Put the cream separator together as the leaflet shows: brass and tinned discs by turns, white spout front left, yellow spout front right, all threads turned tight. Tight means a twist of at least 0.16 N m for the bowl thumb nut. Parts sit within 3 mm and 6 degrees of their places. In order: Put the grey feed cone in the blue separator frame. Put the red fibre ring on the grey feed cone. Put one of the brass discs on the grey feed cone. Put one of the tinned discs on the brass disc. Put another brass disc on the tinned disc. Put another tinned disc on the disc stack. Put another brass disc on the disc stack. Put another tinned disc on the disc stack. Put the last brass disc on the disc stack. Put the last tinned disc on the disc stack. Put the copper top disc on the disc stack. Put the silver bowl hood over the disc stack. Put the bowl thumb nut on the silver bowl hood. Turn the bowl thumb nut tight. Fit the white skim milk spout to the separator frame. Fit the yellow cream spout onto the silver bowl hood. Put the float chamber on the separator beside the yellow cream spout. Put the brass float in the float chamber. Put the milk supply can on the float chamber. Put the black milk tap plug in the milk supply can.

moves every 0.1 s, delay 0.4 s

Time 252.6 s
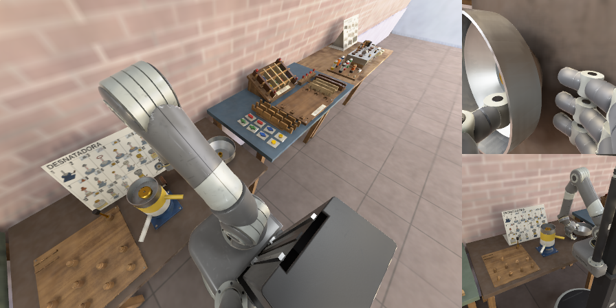C554 R470690371543577548449564443033t500471675i530528678m500528678r470528678e461545308

Ri500494500m500494500r500495500
Rt500505500i500495500m500495500r500495500
Rt500505500i500495500m500495500r500495500
Rt500505500i500495500m500495500r500495500
Rt500505500i500495500m500495500r500495500
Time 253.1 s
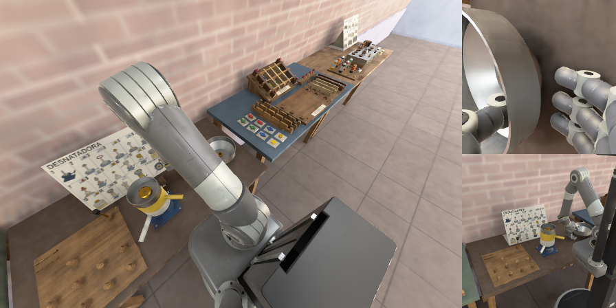C554 R470690371543577548449564443027t500474676i530524678m500524678r470524678e461545308

Rt500505500i500495500m500495500r500495500
Rt500505500i500495500m500495500r500495500
Rt500505500i500495500m500495500r500495500
Rt500505500i500495500m500495500r500495500
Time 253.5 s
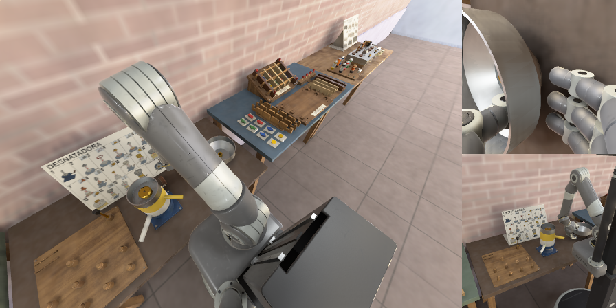C554 R470690371543577548449564443016t500479676i530519678m500518678r470519678e461545308

Rt500505500i500495500m500495500r500495500
Rt500505500i500495500m500494500r500495500
Rt500499500i500495500r500495500
Rt500507497i500496498m500496498r500497498
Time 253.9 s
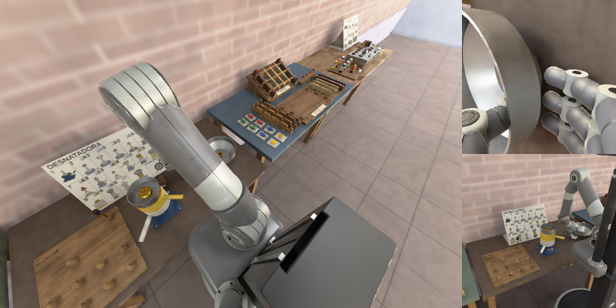C554 R470690371543577548449564443005t500484676i530513678m500513678r470513678e461545308

Rt500515492i500493496m500492495r500494496
Rt500523488i500490495m500488494r500491495
Rt500520489m500488494
Rt500518491i500490496m500486494r500492497
hold
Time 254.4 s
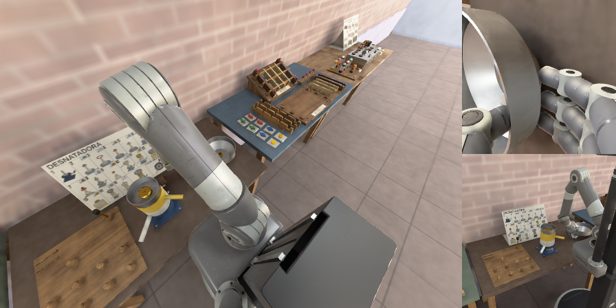C554 R470690371542577548449564442000t500487675i530507678m500510679r470507677e461545308

hold
hold
hold
R499498500
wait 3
R500495500
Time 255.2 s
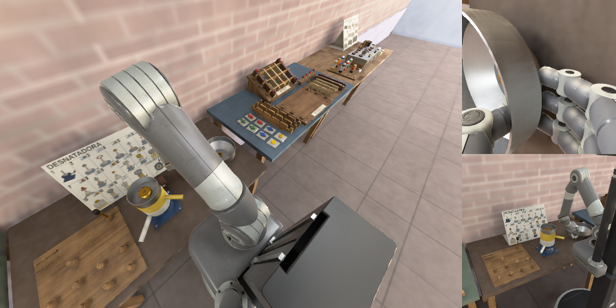C554 R470690371542577547449564442000t500490674i530507677m500510678r470506676e462545308

R500489499
R500481498
R498473497
R494462493
R490456488
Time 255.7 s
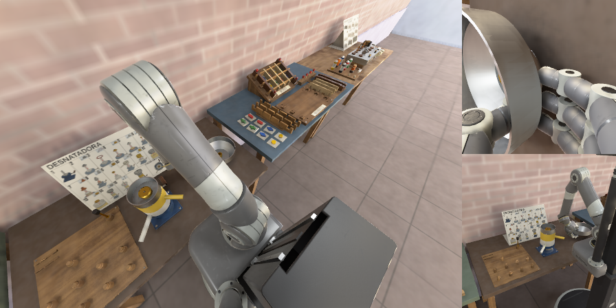C554 R470689371542577547449563442000t500490674i530507677m500510678r470506676e464543307

R485455482
R480455477
R475457472
R473461469
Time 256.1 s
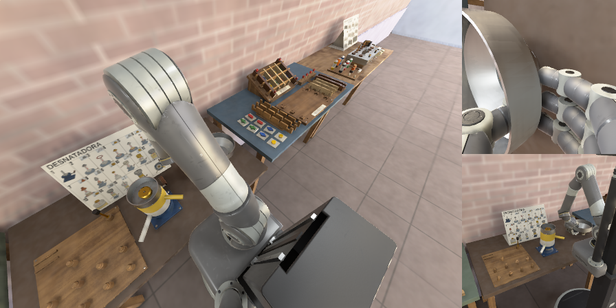C554 R468675368541578547448563442000t500490674i530507677m500510678r470506676e475534299

R471465468
R470467466
R469469465
R468472464t500517492r500491496
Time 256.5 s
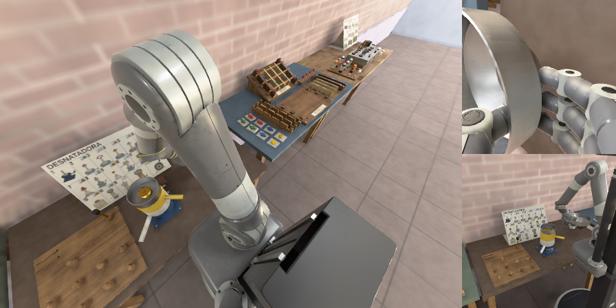C554 R459657358541578547448563442000t500490674i530507677m500510678r470506676e486528289

R466474463
R466477461
R465480460
R465481460501500499500
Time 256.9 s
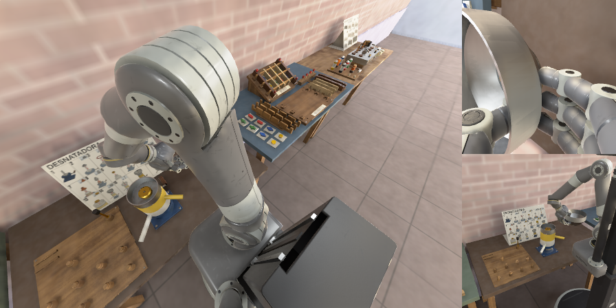C554 R446643343541578547448563442000t500490674i530507677m500510678r470506676e490527283

R464484460
R464487460
R463490459
R464492459m500485493
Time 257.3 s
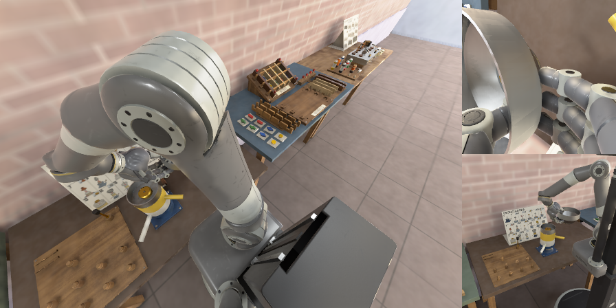C554 R431633326541578547448563442000t500490674i530507677m500510678r470506676e485528280

R467496461
R470500465
R475502471
R481503478
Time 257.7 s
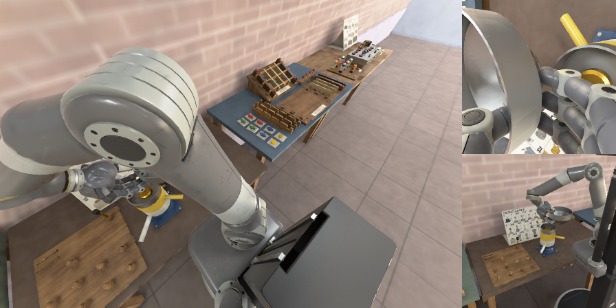C554 R415628307541578547448563442000t500491674i530507677m500510678r470506676e474531278

R488503486
R492502491
R496500495
hold
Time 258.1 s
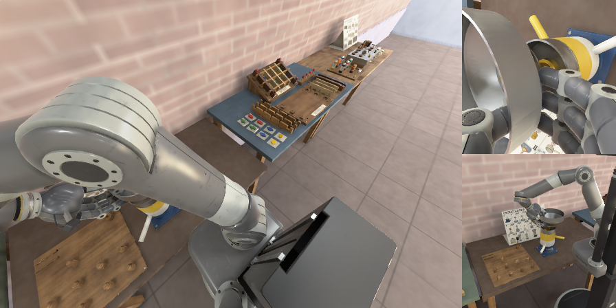C554 R403628293542578547448563442000t500491674i530507677m500510678r470506676e464537275

R501499500
R501499500502500499500
R500499500
hold
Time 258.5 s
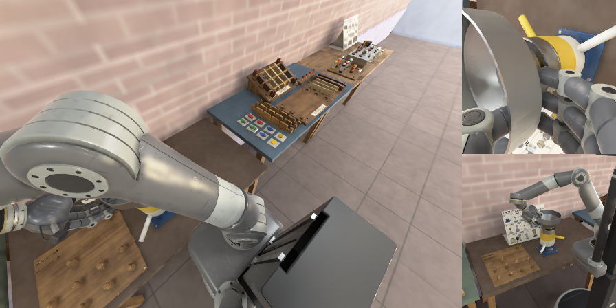C554 R400629289542578547448563442000t500491674i530507677m500510678r470506676e461538274

hold
Rt500516493m500484493
R501499500
R501499500501500498500
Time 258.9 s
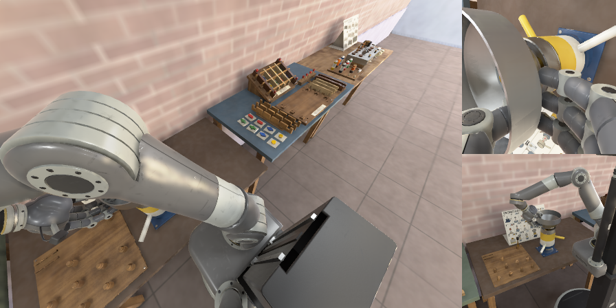C554 R400629290542578548448563442000t500491674i530507677m500510678r470506676e461538274

R501499500
hold
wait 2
R501502500502500499500
R502506500
